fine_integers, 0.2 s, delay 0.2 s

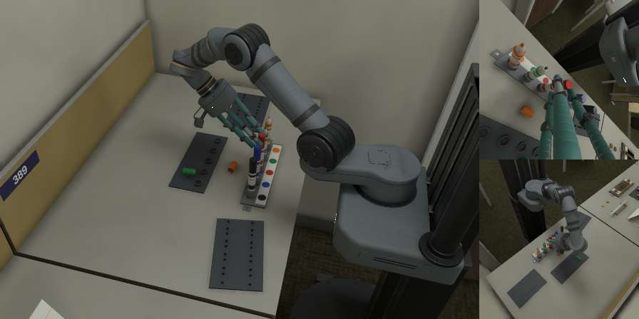R 410 -159 878, -71 2 -70, -70 -2 71, 36. Base. Camera 223 851 1705, 17 -73 -66, -97 -26 3
41031,-15933,87829,17718,-17557,-7583,3599,0,0,0

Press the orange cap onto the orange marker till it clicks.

43151,-16082,88966,20213,-16868,-8168,3602,-3,-1,0
